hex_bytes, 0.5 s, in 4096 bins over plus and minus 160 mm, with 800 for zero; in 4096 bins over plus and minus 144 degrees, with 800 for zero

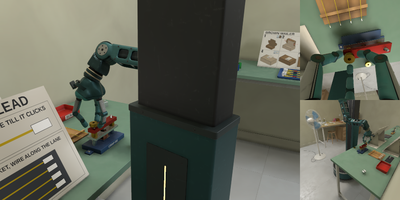R -192 407 908, 5 100 1, 93 -4 36, 42, tips 0 -29 152, 25 15 153, -25 15 153. Base. Camera 514, 0 34 94, 100 -1 0

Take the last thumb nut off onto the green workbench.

8057F38038047F299FB7B800800800800800800800800800800800800
